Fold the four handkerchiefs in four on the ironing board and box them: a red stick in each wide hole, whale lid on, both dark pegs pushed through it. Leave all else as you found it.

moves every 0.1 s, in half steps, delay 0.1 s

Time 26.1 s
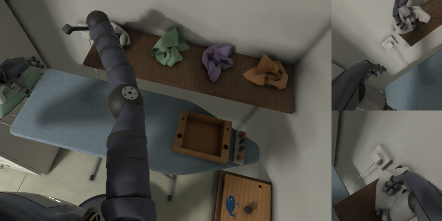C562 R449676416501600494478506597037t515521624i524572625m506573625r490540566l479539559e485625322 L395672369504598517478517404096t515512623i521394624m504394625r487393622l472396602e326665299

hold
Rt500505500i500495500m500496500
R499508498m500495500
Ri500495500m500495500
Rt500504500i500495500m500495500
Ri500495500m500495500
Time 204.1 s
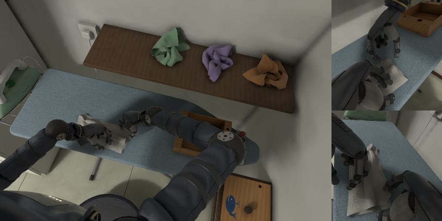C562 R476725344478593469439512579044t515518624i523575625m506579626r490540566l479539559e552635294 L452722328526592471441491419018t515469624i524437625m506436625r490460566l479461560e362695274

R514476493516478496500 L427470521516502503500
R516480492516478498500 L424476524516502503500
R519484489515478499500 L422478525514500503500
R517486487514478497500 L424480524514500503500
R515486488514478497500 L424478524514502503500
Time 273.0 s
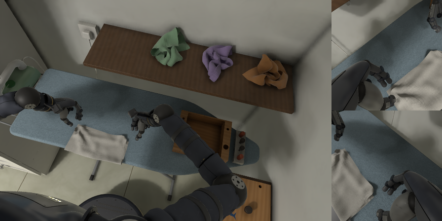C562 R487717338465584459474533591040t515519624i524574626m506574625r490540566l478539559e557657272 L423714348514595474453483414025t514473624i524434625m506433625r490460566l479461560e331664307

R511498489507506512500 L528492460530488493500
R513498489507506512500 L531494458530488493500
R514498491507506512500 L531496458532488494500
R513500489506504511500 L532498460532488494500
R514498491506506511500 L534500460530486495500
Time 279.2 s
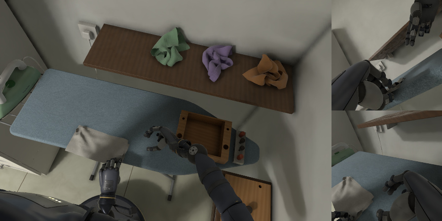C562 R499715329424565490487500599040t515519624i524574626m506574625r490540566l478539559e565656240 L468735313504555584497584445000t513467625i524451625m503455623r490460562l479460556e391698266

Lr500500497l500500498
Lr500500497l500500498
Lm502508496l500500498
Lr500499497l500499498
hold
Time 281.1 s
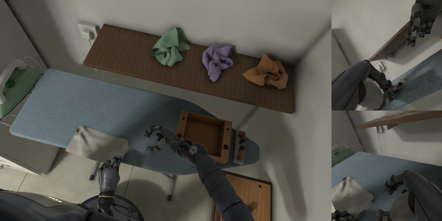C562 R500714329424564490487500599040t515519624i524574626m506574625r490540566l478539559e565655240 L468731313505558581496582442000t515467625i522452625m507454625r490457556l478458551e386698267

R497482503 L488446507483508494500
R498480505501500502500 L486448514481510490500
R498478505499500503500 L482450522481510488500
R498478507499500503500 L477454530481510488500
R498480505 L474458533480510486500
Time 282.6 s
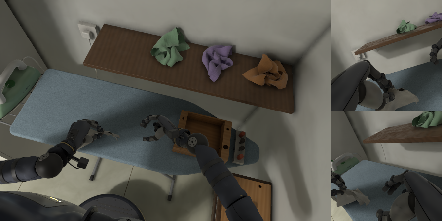C562 R495697333421561490488500599040t515519624i524574626m506574625r490540566l478539559e568651243 L452696333545583532491540409000t515466625i522452625m507454625r490457556l478458551e349687289

R487482505 L483460528481516490500
R487484505 L483460528481516488500
R487484505 L485462527481516488500
R487484505501500502500 L484462525481516490500
R487484505 L484460525481514490500
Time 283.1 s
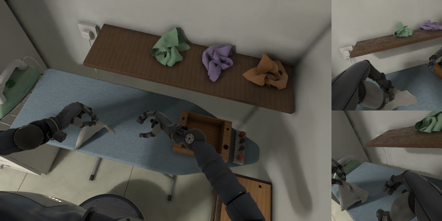C562 R492693335420560490488500599040t515519624i524574626m506574625r490540566l478539559e568650245 L448685340557582509480524405000t515466625i522452625m507454625r490457556l478458551e338675301

R488484507 L486460525481514490500
R485484506499500503500 L487462522481516490500
R485486506 L487460522482518487500
R485486506e500494513 L487460522482518487500
R482486504e502492512 L488460519483518489500
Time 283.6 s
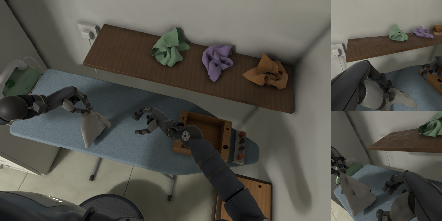C562 R488689336419558490488500599040t515519624i524574626m506574625r490540566l478539559e568649248 L445674346564575487468511406000t515466625i522452625m507453625r490457556l478458551e329660308

R482486504501500502500 L488458519483516489500
R486488503 L491462516483514489500
R489490504 L492468514486512492500
R491494503 L495478510491510493500
R494496500 L496484506493508494500
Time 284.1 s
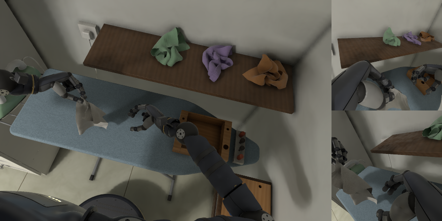C562 R484685338419558490487500599040t515519624i524574626m506574625r490540566l478539559e568649251 L442664350568567468456502410000t515466625i522452625m507453625r490457556l478458551e326652312

hold
R500498500 L500498500
L502500499498500501500
R500500500
hold
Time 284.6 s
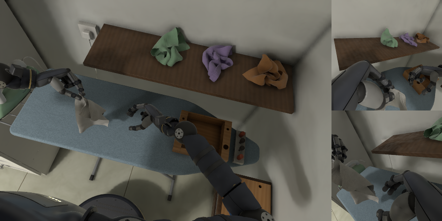C562 R484685338419558490488500599040t515519624i524574626m506574625r490540566l478539559e568649251 L442662350568564465454500411000t515466625i522452625m507453625r490457556l478458551e326651313

hold
hold
hold
hold
hold
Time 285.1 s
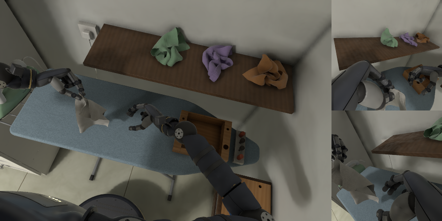C562 R483685338419558490488500599040t515519624i524574626m506574625r490540566l478539559e568649251 L442662350568564465454500411000t515466625i522452625m507453625r490457556l478458551e326651313

hold
hold
hold
hold
hold
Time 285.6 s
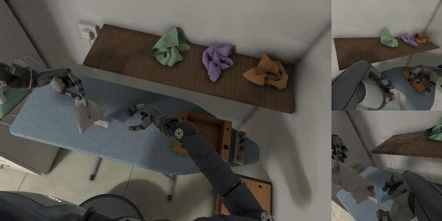C562 R483685338419558490488500599040t515519624i524574626m506574625r490540566l478539559e568649251 L442662350568564465454500411000t515466625i522452625m507453625r490457556l478458551e326651313

hold
hold
hold
hold
L497500499501496504500
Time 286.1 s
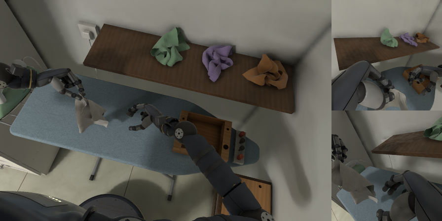C562 R483685338419558490488500599040t515519624i524574626m506574625r490540566l478539559e568649251 L442662350568564465454500411000t515466625i522452625m507453625r490457556l478458551e326651313

R500502500 L498500501501490508500e498490505
R498504501499502503500 L498498501500486511500
R498506501499504503500 L498498501500482513500
R498506501 L498498501499480515500
R499506503500502500500 L499498503499478515500
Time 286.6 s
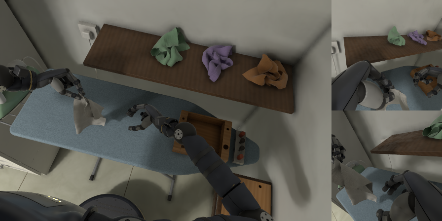C562 R483686338418557491489500599040t515519624i524574626m506574625r490540566l478539559e567650251 L441662351565571474467496406000t515466625i522452625m507453625r490457556l478458551e327650315

R499506503501504502500 L499498503499478515500
R498506501 L498498501499478515500
R498506501500504500500 L497498503500478517500
R499506503500504500500 L498498501500478517500
R499504503501502502500 L499498503500478517500
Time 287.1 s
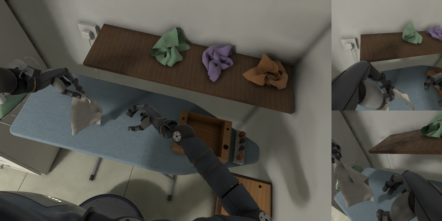C562 R483688339417556494493500600040t515519624i524574626m506574625r490540566l478539559e567650250 L440662352558581487488492401000t515466625i522452625m507454625r490457556l478458551e334651321

R498506501499502503500 L499498503499478515500
R499506503499504503500 L499498503499478515500
R499506503 L498498501500478517500
R498506501500504500500 L499498503500478517500
R498506501500504500500 L501500502500480517500
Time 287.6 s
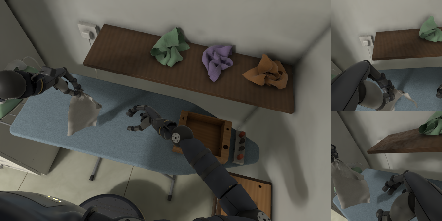C562 R482689339416555496495500600040t515519624i524574626m506574625r490540566l478539559e567651250 L439662353547588498510492401000t515466625i522452625m507454625r490457556l478458551e345651329

R499506503 L501500502500480517500
R499506503501502502500 L499498503499478515500e542478531
R498506501501504502500 L499498503499478515500e536464534
R498506501 L499498503500478517500e540460532
R498506501498504501500 L501498502500478517500e541460530
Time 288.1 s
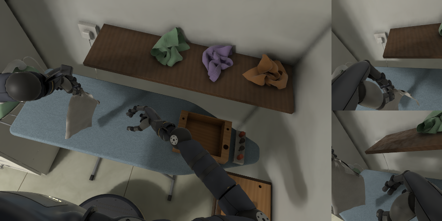C562 R482691340416554498498500600040t515519624i524574626m506574625r490540566l478539559e566652250 L439662354532594506531495405000t515466625i523452625m507454625r490457556l478458551e356645337

R498506501 L501500502499478515500e531436531
R498504501501502502500 L501500502499482513500e519420529
R499504503501502502500 L499500503498484511500e519424523
L499500503499488509500e518444515
R500502500500502500500 L499498503500492506500e516460509
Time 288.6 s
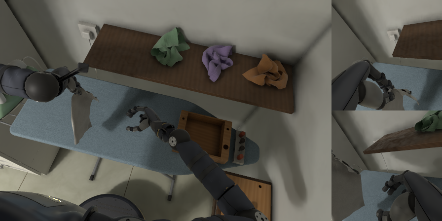C562 R481692340415553500500500600040t515519624i524574626m506574625r490540566l478539559e566653250 L438662355520598510547500412000t515466625i523452625m507454625r490457556l478458551e363627344

L500498500500496504500
hold
hold
hold
hold
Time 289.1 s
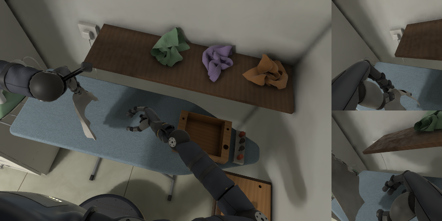C562 R481692340415553501501500600040t515519624i524574626m506574625r490540566l478539559e566653250 L438662355517598510549501413000t515466625i523452625m507454625r490457556l478458551e364625345

hold
hold
hold
hold
hold
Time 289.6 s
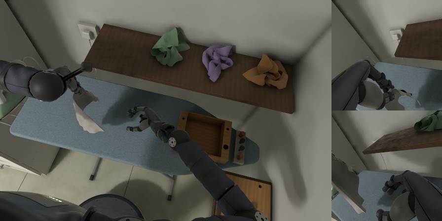C562 R482692340415553501501500600040t515519624i524574626m506574625r490540566l478539559e566653250 L438662355518598510549500413000t515466625i523452625m507454625r490457556l478458551e364625344

hold
hold
hold
hold
hold
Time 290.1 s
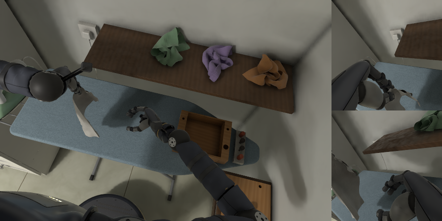C562 R482692340415553501501500600040t515519624i524574626m506574625r490540566l478539559e566653250 L438662355518598510549500413000t515466625i523452625m507454625r490457556l478458551e364625344

hold
hold
hold
hold
hold
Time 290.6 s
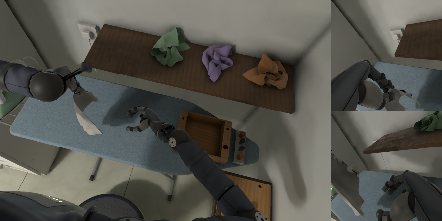C562 R481692340415553501501500600040t515519624i524574626m506574625r490540566l478539559e566653250 L438662355518598510549500413000t515466625i523452625m507454625r490457556l478458551e364625344

hold
hold
hold
hold
hold
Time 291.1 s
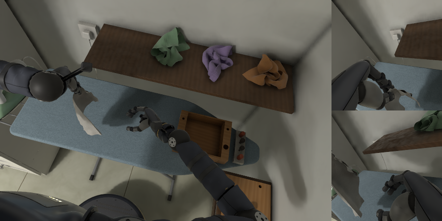C562 R481692340415553501501500600040t515519624i524574626m506574625r490540566l478539559e566653250 L438662355518598510549500413000t515466625i523452625m507454625r490457556l478458551e364625344

hold
hold
hold
hold
hold
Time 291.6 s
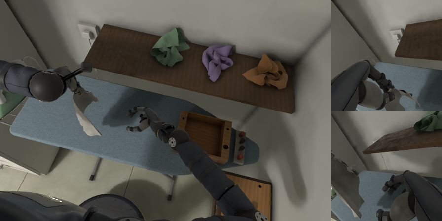C562 R481692340415553501501500600040t515519624i524574626m506574625r490540566l478539559e566653250 L438662355518598510549500413000t515466625i523452625m507454625r490457556l478458551e364625344

hold
hold
hold
L500500500501500497500
L498500501504500492500e486496497
L497500499505502485500e472494493
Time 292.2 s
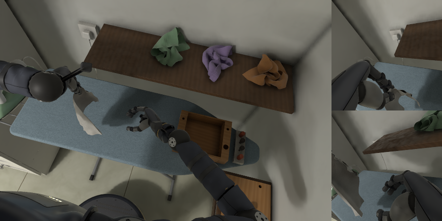C562 R482692340415553501501500600040t515519624i524574626m506574625r490540566l478539559e566653250 L438662355520597511548500413000t515466625i523452625m507454625r490457556l478458551e363624344

L497500497507504478500e460490489
L497502497509506473500
L495502498512506470500
L495504498513506467500
L497502499513508467500
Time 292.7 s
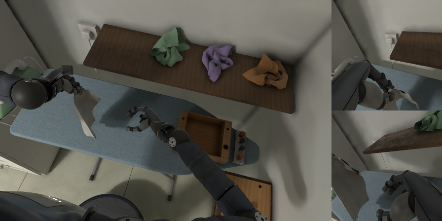C562 R481692340415553501501500600040t515519624i524574626m506574625r490540566l478539559e566653250 L438663355545588519544497410000t515466625i523452625m507454625r490457556l478458551e350627339

L497502499513508467500
L497502499513506465500
L497504499513506465500
L497504499513508465500
L497504499513508465500
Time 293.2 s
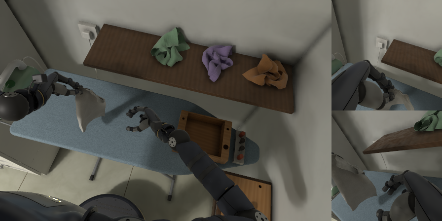C562 R481692340415553501501500600040t515519624i524574626m506574625r490540566l478539559e566653250 L439662355571566524536495407000t515466625i523452625m507454625r490457556l478458551e334634329

L497504499513506467500
L499504498513506467500
R500500500 L500504500513508465500
L500506500513508465500
L500506500513506465500e474540454
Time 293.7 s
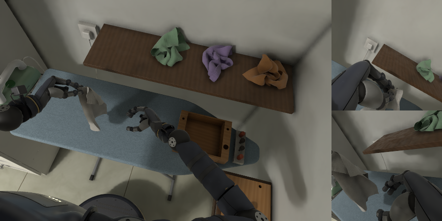C562 R481692340415553501501500600040t515519624i524574626m506574625r490540566l478539559e566653250 L440663355589538524528496404000t515466625i523452625m507454625r490457556l478458551e324641317

L500504500513506467500e482548451
L500504500512506470500e489548453
L500504500510506475500e495552453
L502502499508504482500e500556453
L500502500506502487500e503550456
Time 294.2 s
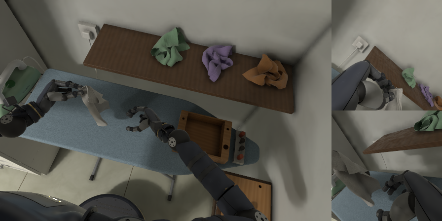C562 R481693340415553501501500600040t515519624i524574626m506574625r490540566l478539559e566653250 L440663354597512522522500402000t515466625i523452625m507453625r490457556l478458551e322655304

hold
hold
hold
L500500500499500498500
hold
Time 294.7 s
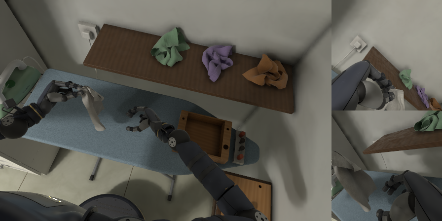C562 R481692340415553501501500600040t515519624i524574626m506574625r490540566l478539559e566653250 L440663355597508521522500402000t515466625i523452625m507453625r490457556l478458551e322658301

hold
hold
hold
hold
hold
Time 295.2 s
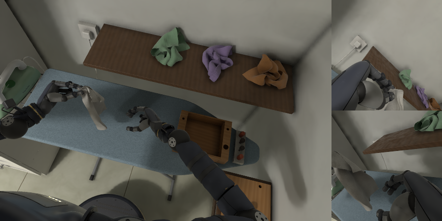C562 R481692340415553501501500600040t515519624i524574626m506574625r490540566l478539559e566653250 L440663355597508521522500402000t515466625i523452625m507453625r490457556l478458551e322659301

hold
hold
hold
hold
hold
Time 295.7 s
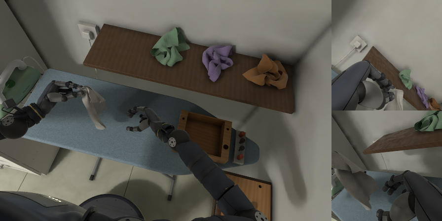C562 R481692340415553501501500600040t515519624i524574626m506574625r490540566l478539559e566653250 L440663355597508521522500402000t515466625i523452625m507453625r490457556l478458551e322659301

hold
hold
hold
hold
hold
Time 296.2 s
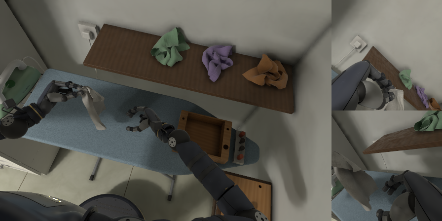C562 R481692340415553501501500600040t515519624i524574626m506574625r490540566l478539559e566653250 L440663355597508521522500402000t515466625i523452625m507453625r490457556l478458551e322658301

hold
hold
hold
hold
hold
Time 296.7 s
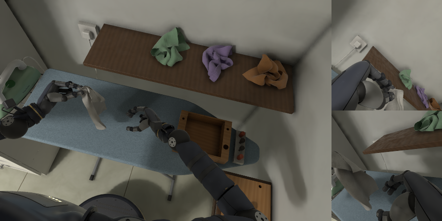C562 R481692340415553501501500600040t515519624i524574626m506574625r490540566l478539559e566653250 L440663355597508521522500402000t515466625i523452625m507453625r490457556l478458551e322658301

hold
hold
R498496501t500505500i500494500m500495500 L500498500498498507500e501498502
R496494501500498500500 L500496500497496514500
R493490503t500505500i500494500m500495500 L500494500492496520500e502488516
R493488505499498498500t500504500m500496500 L498496501490496525500
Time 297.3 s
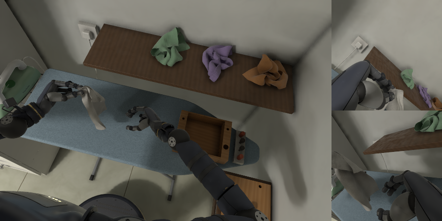C562 R481692341415553500500500600031t515523624i524569626m506570625r490540566l478539559e566653251 L440663355596515523523499403000t515466625i523452625m507453625r490457556l478458551e323657303

R491486505499496498500t501505499i500497499m500497499 L500496500489494528500
R491486505501496497500t500502500i500499500m500499500 L500496500490494529500
R491486505501496497500t500505499i500497499m500497499 L500494500488494532500
R491486503499496498500t501511497i499494498m500494498r500500497l501501498 L500494500488494532500
R491484505499496498500t500499500i500501500m500501500r500499500l501500500 L502496499488494532500
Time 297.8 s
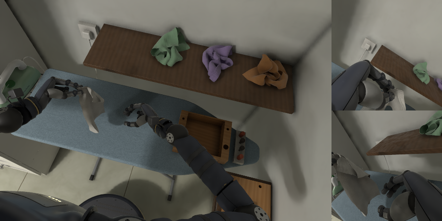C562 R479688342416554497497500600022t515529624i524565625m506566625r490540566l478539559e566652254 L439662355587543525529497404000t515466625i523452625m507454625r490457556l478458551e327652313

R491484505500496500500t500496501m500503501r500500501 L502496499488494530500
R491484505500496500500 L502496499488494530500
R491486505499496498500 L501496502488494532500e547486551
R491486503501496497500 L501496502490492531500
R491484503502496499500 L503496501490492531500e552472553
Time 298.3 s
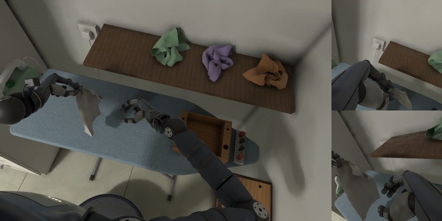C562 R476684343417556494493500600025t515527624i524567625m506567625r490540566l479539559e565652257 L439662355568569524536496407000t515466625i523452625m507454625r490457556l478458551e339649326

R491484505500496500500 L503496501488494532500
R491486505499496498500 L503496501488494530500
R491486505 L503496501488494530500
R491484503499496498500 L503496501488494530500e554464537
R493486503 L503498501489494528500e545452534
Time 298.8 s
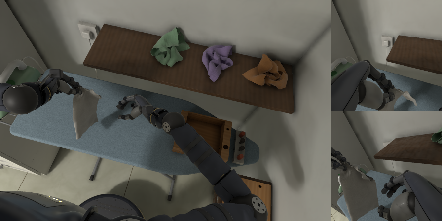C562 R474680344418557491490500599025t515527624i524567625m506567625r490540566l479539559e564652261 L438662355544588519542498409000t515466625i523452625m507454625r490457556l478458551e353642337

R495490504502498499500 L503498501494494524500e536450529
R495492504502498499500 L500498500494496517500
R496494501 L500498500496498512500e519474512
R496496501 L500498500
L500498500499500503500
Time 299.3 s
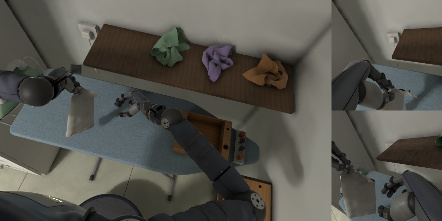C562 R472678345419557490488500599025t515527624i524567625m506567625r490540566l479539559e564652262 L438662355527595515546501411000t515466625i523452625m507454625r490457556l478458551e360633342

hold
L500500500
hold
hold
hold
